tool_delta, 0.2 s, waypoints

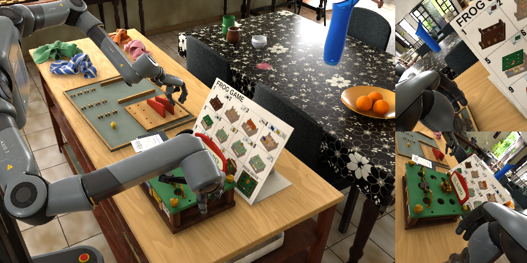R 18 741 726, 0 100 0, 27 0 96, 33, tips 16 22 123, 26 71 124, 6 71 124, -13 40 67. L -88 827 1378, 6 100 3, -84 7 -54, 21, tips 17 -28 123, 25 -65 124, 6 -66 125, -13 -40 67. Base. Camera 983, 0 58 82, 100 1 0

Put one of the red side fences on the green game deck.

R500500500t500500500i500501500m500500500r500500500 L451493511500500499501t500500500i500500500m500500500r500500499 B500500500
